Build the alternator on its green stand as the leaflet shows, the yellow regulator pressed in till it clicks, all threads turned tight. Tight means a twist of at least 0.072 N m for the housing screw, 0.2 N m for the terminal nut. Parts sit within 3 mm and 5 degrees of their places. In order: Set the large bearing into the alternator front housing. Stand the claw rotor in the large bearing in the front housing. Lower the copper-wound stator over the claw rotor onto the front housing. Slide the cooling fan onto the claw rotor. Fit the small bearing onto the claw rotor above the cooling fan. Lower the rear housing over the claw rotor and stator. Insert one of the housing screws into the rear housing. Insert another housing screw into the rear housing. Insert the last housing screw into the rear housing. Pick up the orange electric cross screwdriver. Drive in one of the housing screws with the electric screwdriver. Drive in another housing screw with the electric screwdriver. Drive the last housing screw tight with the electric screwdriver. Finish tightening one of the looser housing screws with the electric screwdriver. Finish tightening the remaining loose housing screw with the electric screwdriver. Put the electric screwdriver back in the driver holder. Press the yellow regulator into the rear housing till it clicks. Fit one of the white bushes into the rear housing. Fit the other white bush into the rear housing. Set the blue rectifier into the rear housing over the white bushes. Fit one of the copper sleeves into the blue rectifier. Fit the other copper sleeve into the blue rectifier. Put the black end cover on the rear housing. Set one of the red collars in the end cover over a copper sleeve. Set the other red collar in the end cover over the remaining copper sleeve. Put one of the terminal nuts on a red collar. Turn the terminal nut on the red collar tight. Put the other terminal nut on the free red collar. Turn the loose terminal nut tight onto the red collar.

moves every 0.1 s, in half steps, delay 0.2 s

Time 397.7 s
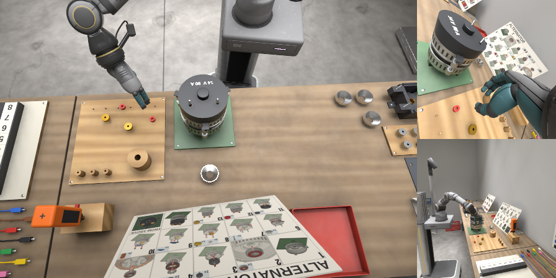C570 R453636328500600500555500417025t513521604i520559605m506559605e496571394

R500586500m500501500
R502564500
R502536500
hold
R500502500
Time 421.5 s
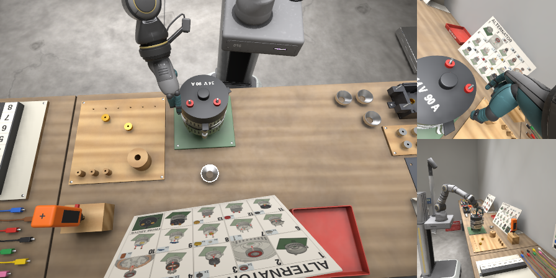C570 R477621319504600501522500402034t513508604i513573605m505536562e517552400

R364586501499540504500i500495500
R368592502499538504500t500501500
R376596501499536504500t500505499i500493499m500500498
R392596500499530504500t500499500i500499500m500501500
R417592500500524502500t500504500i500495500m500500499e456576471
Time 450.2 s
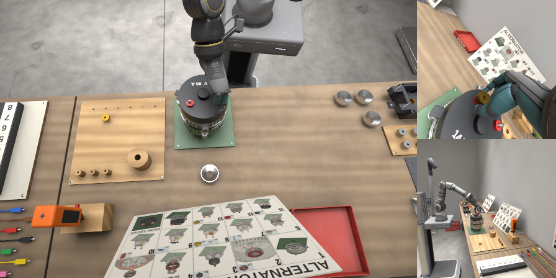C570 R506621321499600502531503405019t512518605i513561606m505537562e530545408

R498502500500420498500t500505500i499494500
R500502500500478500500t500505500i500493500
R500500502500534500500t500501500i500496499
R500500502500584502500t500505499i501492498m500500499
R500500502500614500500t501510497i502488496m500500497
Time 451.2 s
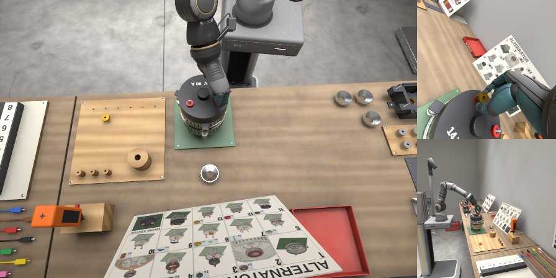C570 R506621320499600502528502404011t512523604i513556606m505537559e530545408

R500500502500588502500
R502500502500586502500
R502500502498590502500t501509498m500500498
R500498500498602502500
R500498500498614502500
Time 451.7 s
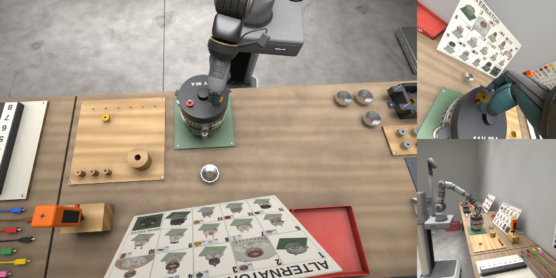C570 R506621321501600503459503409010t512524604i513557606m505537556e537543413

R500498500500626502500t502508498m500501498
R500498500500632502500
R500498498500634502500
R502498498500632502500
R502498500502616502500e499548409
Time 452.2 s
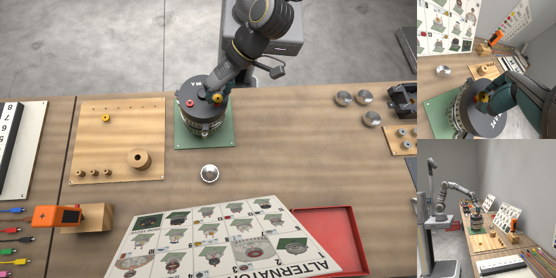C570 R506621321502600501406502466011t513523604i513556606m506538553e539545404

R502500500502590502500t501508498i501491497
R502500500502534502500t500503499i500497499
R502498500500478502500t500499500i500501500
R500498500500424500500i500501500
R498498500500392500500t500498500i500501500
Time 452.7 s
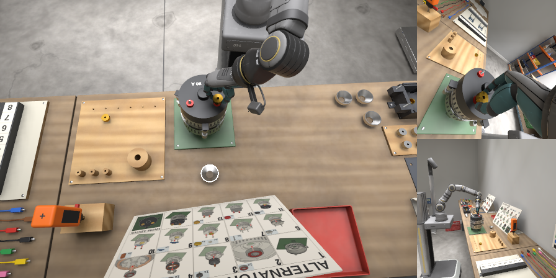C570 R506621320501600500408501540012t512523604i513556605m506538553e539554388

R498500500500374500500t500497500i500501500
R498498502500368500500t500495500i500503500
R500500502500370498500m500500501
R500498502500376498500t500498500m500499503
R498500500500386498500m500500505
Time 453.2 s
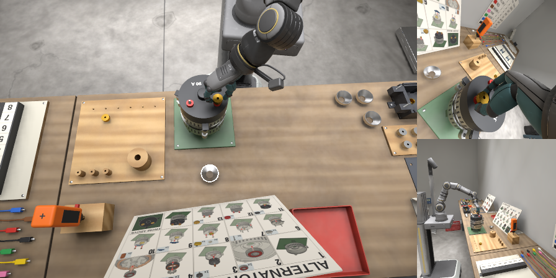C570 R506621320501600501405501470016t512520604i513559606m506538553e539546403

R498498498498400500500m500500505
R496498499498408500500m500500505
R495498497498412500500m500499504
R495498497500412500500m500499503
R497498496498410500500m500499502
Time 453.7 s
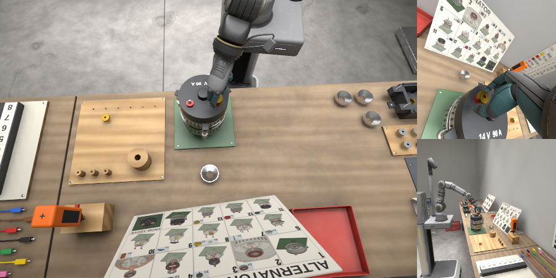C570 R506621321501600502450502413019t512517604i513562606m505538558e537543413

R499498496498400500500
R501498496498386498500m500500501
R499500496500374498500
R499500496498368498500i500498499
R498500498498378498500t500504500i500494499
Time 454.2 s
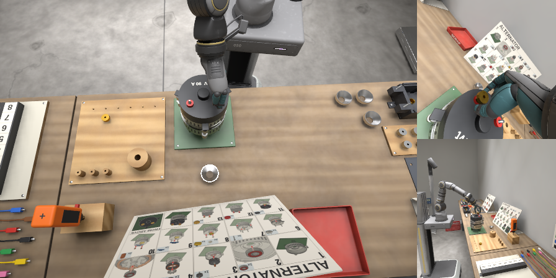C570 R506621321499600502522502403019t512518604i513562606m506536562e531545409

R500500500498396500500i500494500
R500500500500430500500t500504500i500496500
Rt500504500i500501500
Rt500504500
Rt501500500i500498500
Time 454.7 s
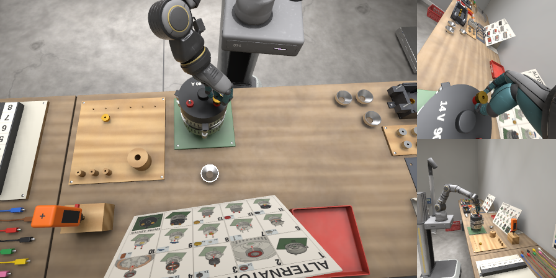C570 R506621320498600500584501446014t512520604i513558605m506536562e519553396

Rt501504499i501493499m500500499
Rm500500497
R500500500500516500500
R498500500500542500500t500505499m500500497
R498500502500576500500m500500497
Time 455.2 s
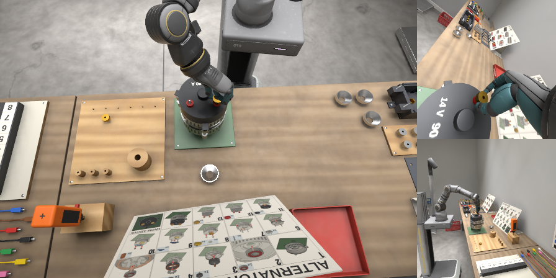C570 R506621320498600500589501454012t513522604i513557605m506537560e518553395

R498500502500604500500
R500498502500622500500t502505499i500494499m500500498
R500498502500630500500t503506499i500493499m500500498
R500500502500624500500t504508498i501491498m500500498
R500500502500610500500t503509498i501490498m500500498
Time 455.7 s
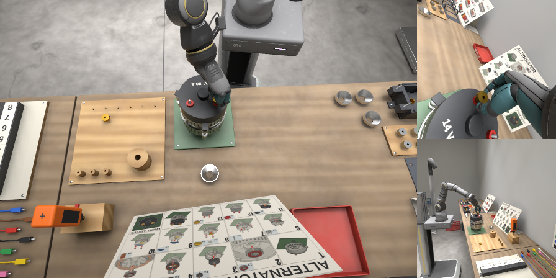C570 R506621320499600501545502411011t511523604i513557605m506537557e526547404

R500500502500598500500i502489497m500500498
R502500502500590500500t503509498i502488497m500501498
R502500500500588500500
R504500499500586500500
R504500499500594502500
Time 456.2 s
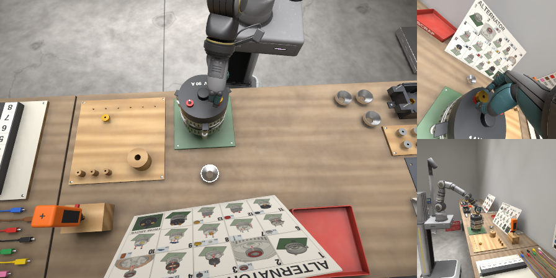C570 R506621321501600502471502404010t512524604i513557606m506537554e535543413

R502500500500608502500
R502500498501622504500
R502498498501630504500
R501498496501632504500
R501498496500634502500
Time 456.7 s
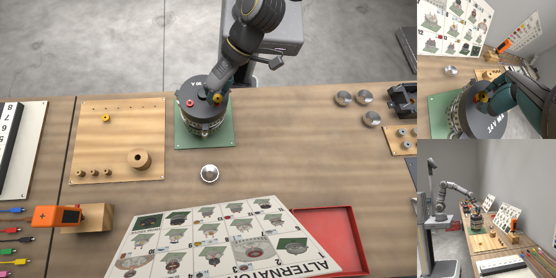C570 R506621321502600502419503441010t511524604i513557606m506538553e538544409

R502500498500624502500
R502500500502608502500
R502500500502562502500t502505499i500494499
R500500500502504500500t501500500i499500500
R500500500500444500500t500499500i500501500
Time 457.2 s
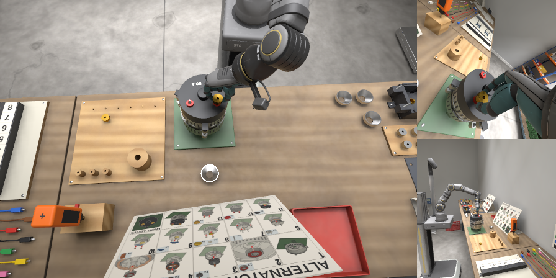C570 R506621320502600500404502528011t511523604i513556606m506538553e540552391

R498500502500398500500t500498500i500501500
R498500502500372500500t500497500i501502500
R498498502500360500500t500497500i500502500
R500498502498370500500t500496500i500503500
R500498500498388500500t501497500m500499503
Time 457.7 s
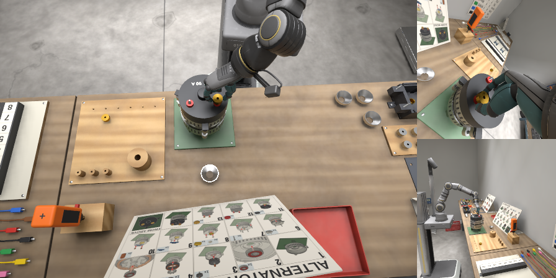C570 R506621320502600501401502484015t511521604i513559606m506538553e540548398

R498498498498420500500m500499506
R497498496498454500500i500500499m500499506
Rm500500505
Rm500500504
Rt501500500
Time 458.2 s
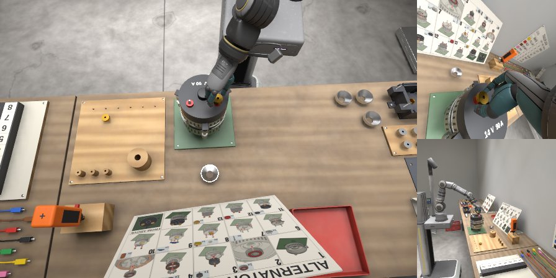C570 R506621321500600501431501427018t512518604i513561606m506536559e538543411

R498500500
R498500498
R495500495502500500500
R494500491t500504500i499496500
hold
Ri500496500
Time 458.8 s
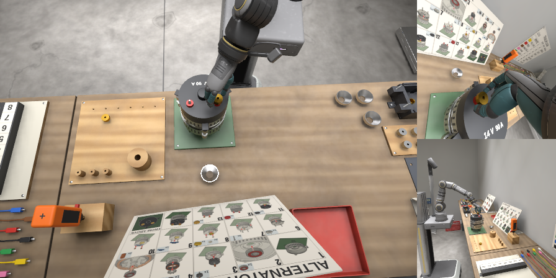C570 R506621320500600501432501427018t513518604i513561605m506536562e538543412

Rt500499500i500496500
Ri500496500
Ri500496500
Ri500496500
Ri500496500
Ri500497500
Rt501515497i502488496m500500499
Rt503529491i505475488m500500498
Rt504538484i507467480m500500497
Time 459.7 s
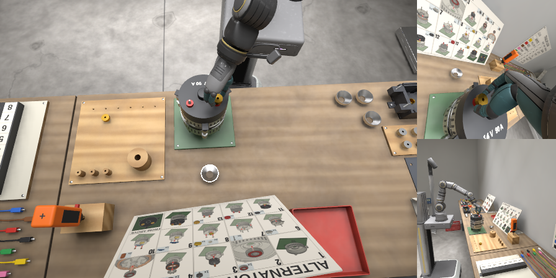C570 R505621320500600502432501427013t512518604i513552605m506536562e537544411

R500500500500504500500
R500500500500510500500t505537483i507467480m500500497
R498500500500520500500
R498500500500528500500m500500497
R498500500500534500500
R498500500500536500500
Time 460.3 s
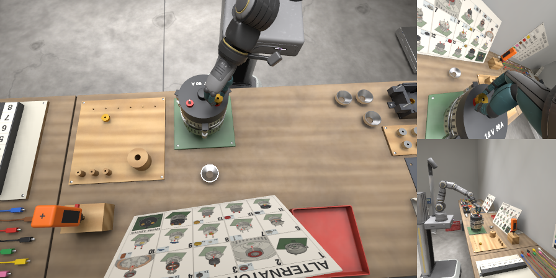C570 R505621320501600501427501432011t511520604i514551605m506537558e538544410

R498500500500536500500m500500497
R498500500500536500500
R498500502500536500500t510537483
R498500502500538500500
R498500502500538500500t512537483m500501499
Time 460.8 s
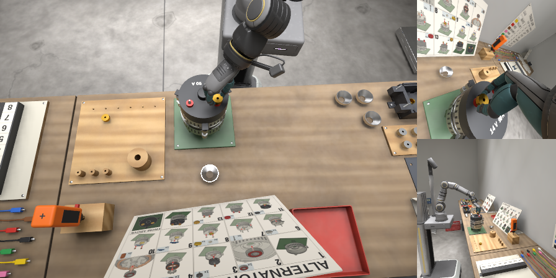C570 R506621319501600501412501452010t507521604i514551605m506537554e538545407

R498500502502538500500
R498500502502536500500
R500500502502536500500t512537482
R500500502500536500500
R500500502500538500500
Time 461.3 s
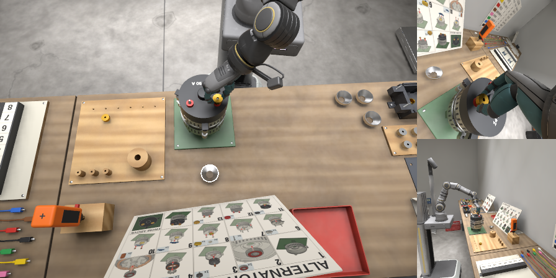C570 R505621320501600501403501475011t508521604i514551605m506538553e539546402

R500500502500538500500t513537482
R500500502500538500500
R500500500500532500500e496514474
R500500500500524500500
R500500500500518500500t514537482i506467481
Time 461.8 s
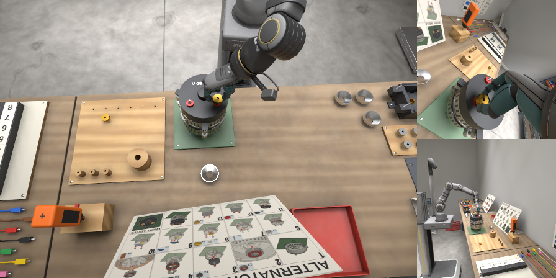C570 R505621320501600501400501501011t508521604i514551605m506538553e540549396

R500500500500514500500
R500500500500514500500
R500500500500514500500
R500500500500514500500
R500500500502512500500
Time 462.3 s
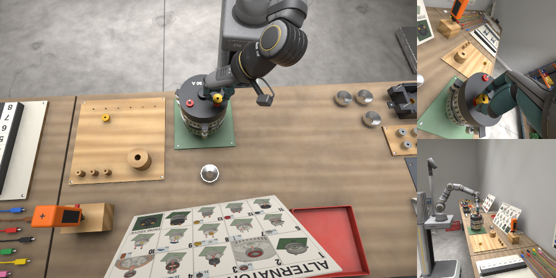C570 R505621320501600500401501516011t509521604i514552605m506538553e539550393

R500500500502512500500
R500500500500512500500t514537482i507467481
R500500500500514500500
R500500500500514500500
R502500500500514500500
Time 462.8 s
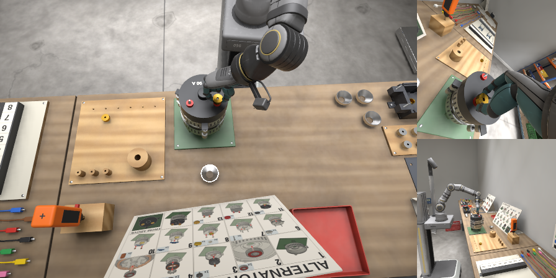C570 R505621320501600501403501524011t510521604i514552605m506538553e539552391

R502500498500514500500
R502500498500514500500
R500500500500498500500
Rt494523487i508466479
Rt493505499i506471481
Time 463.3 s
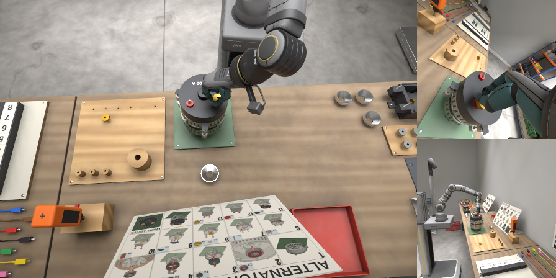C570 R504621320501600501406500534000t524545595i514545603m506538553e539553389

Rt493501502i506472482
Rt494503500
Ri507471481
R516498497t493501500i506473483m500501499
R510496496t493494504i504480488m500500498
R504490497t492488508i502487493m500500498
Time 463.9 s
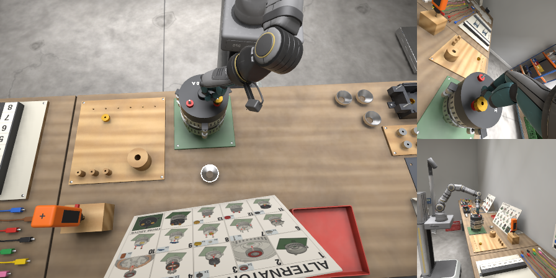C570 R503621321500600501405500530000t523552593i514543604m506538553e539552390

R502484498t492481510i501494497m500501498
R504476497t491477510i498502499
R504472499m500500502
R504472499m500499504
R498478500t495493503i499504502m499498512
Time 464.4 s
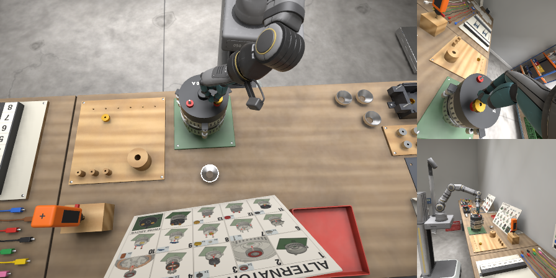C570 R503618320501600501405501530000t521538601i514544603m506539550e539552390

Rt498500501
Rt499504501
Rt499506500i500498501
Rt499507499i500497500
Rt499506499i500496500
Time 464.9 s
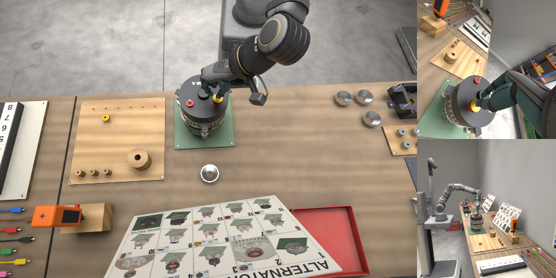C570 R504615320501600501404501530001t514529605i513549605m505537562e539552391

Rt500508498i501493498
Rt502520491i503481491m500500498
R498500500t504528485i506473484m500500497
Rt502520490i503481490
Rt502510495i501490495m500500497
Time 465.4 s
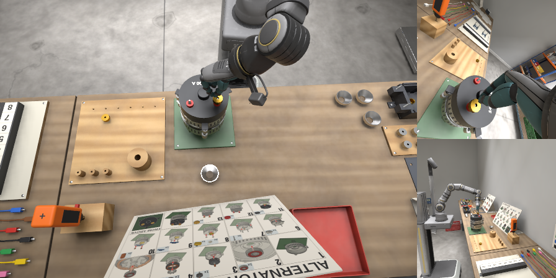C570 R503615320501600501404501530000t513537604i515544605m505537561e539552391

Rt503500499i500499499m500500497
Rt503499500i499500500
Rt502500500m500500497
Rt501500500i500500501
Rt501493502i500509502m500498505
Rt500477503i500520503m499501524
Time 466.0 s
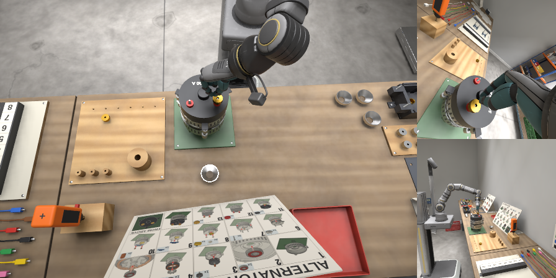C570 R503615321501600501404501530000t512536603i514545605m505537556e539552391

Rt501465502i503536500m499527545
Rt501463499i504535497m500549543
Rt501472497i505522497m501547527
Rt500483497i504513497m501531508
Rt500491498m501515500
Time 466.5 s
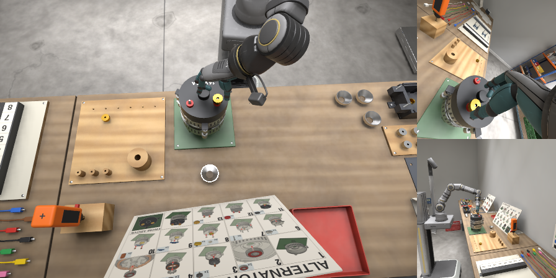C570 R503615321501600501404501530058t513502606i517580607m504565603e539552391

Rm500508499
Rt500499500i501500500m500501499
Rt500506501i500494500m500493499
Rt500512501i500488500m500488500
Rt500513501i500489500m500487500
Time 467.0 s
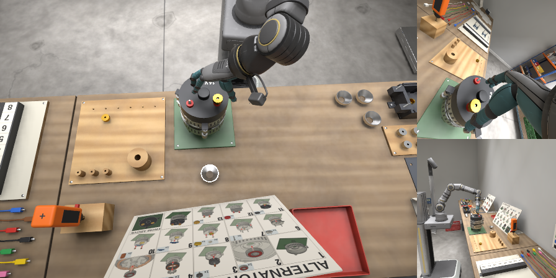C570 R503615321501600501404501530080t513489603i520587605m505587605e539552391

Ri500489500m500487501
Rt500507499i500488500m500488500
Rt500504498i500488500m500489500
Rt500508500i500496500m500495500
Rt500507500i500499500
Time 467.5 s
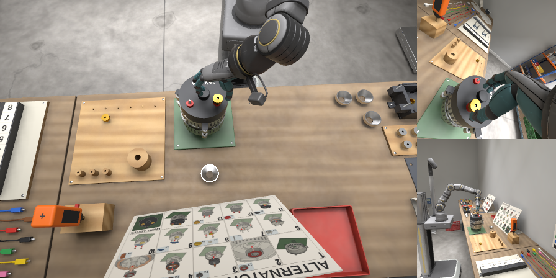C570 R503615321501600501404501530052t513504605i520569605m505568605e539552391

Rt500511500i500495500m500495499
Rt500501500i500497500m500498500
Rt500504500
Rt500509498i500495499m500496499
Rt502522495i499489498m500490497
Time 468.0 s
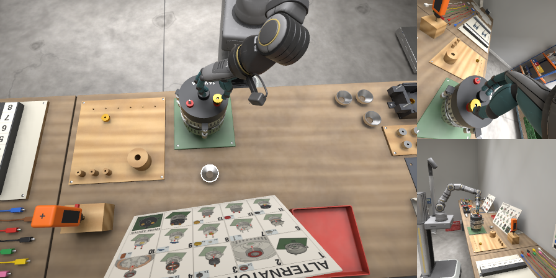C570 R503615321501600501404501530036t513513605i520562605m505562605e539552391

Rt500503500i500499500m500499500
Rt500495501i500504500m500504501
Ri501507501
hold
hold
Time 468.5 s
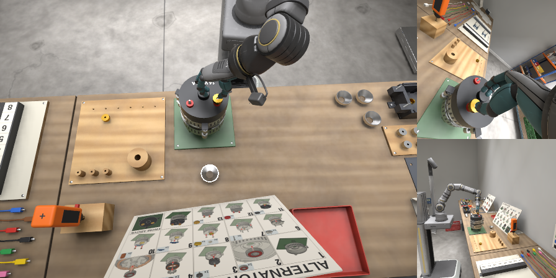C570 R503615321501600501404501530027t513520604i520560605m505560605e539552391

R500500498500494500500
R500500498500488500500
R502500500500476500500
R502500500500468500500
R502500500500460500500
R502500500500458500500
